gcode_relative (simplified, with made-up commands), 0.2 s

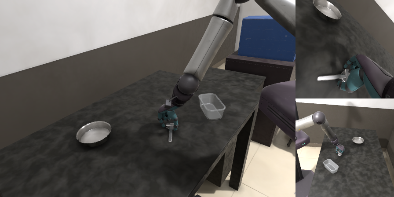R 304 440 19, -9 -10 -99, 67 73 -13, 31, tips 15 15 124, 15 78 125, 7 44 74, -10 40 66, -22 39 60. Camera -364 513 537, 88 1 -48, -4 -99 -9

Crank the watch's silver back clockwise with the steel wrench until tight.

G91 G1 X0.0 Y0.0 Z0.0 A0.3 B-0.5 C0.0 S31.4
